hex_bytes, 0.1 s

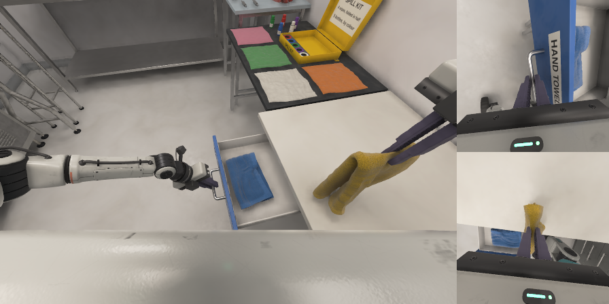R 343 289 177, 1 100 0, 22 0 -98, 9. L -63 654 254, 49 87 11, 84 -50 20, 12. Base. Head 0 57. Camera 1346, 0 84 54, 100 0 0

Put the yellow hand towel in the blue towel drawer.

7357B1801823803801F5A800800800800800800FFF800800800800800
